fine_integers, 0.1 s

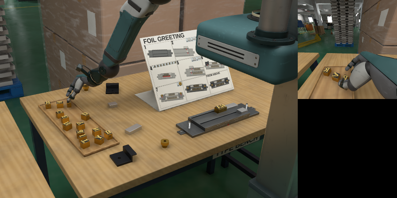R 703 332 899, 18 63 -76, 96 -28 0, 21, tips 15 21 124, 16 72 126, 6 43 74. Base. Camera -449 706 1450, 76 -49 -43, -54 -84 1
70307,33212,89927,-20916,-15582,-7709,2134,1494,2138,12429,1555,7201,12580,613,4341,7429,0,0,0

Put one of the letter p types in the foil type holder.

70340,33048,89813,-20964,-15592,-7742,2130,1506,2073,12431,1547,7203,12577,578,4347,7366,4,1,-2
